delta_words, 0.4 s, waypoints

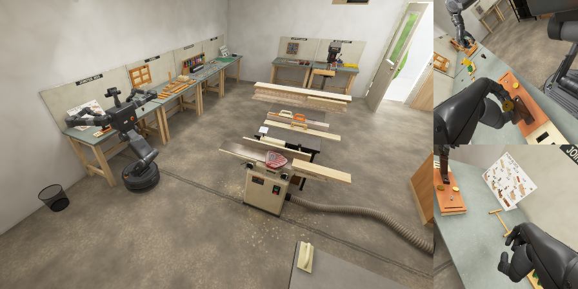R -1271 1223 2662, 0 100 -1, -100 0 -3, 6, tips 18 32 106, 18 62 108, 6 43 74, -10 40 66, -22 39 59. L -1516 1269 2240, 0 100 0, -64 0 -77, 19, tips 16 -30 124, 24 -64 126, 6 -63 125, -11 -43 56, -22 -41 51. Base. Camera 2289, -1 59 80, 100 1 0

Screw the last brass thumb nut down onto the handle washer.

R down 1 away 1 close 1t500499500i500500500m500500500r500500500l500500500 L up 1 away 2 cw 45 close 1t500501500i500500500m500500500r500500500l500500500 B500500500
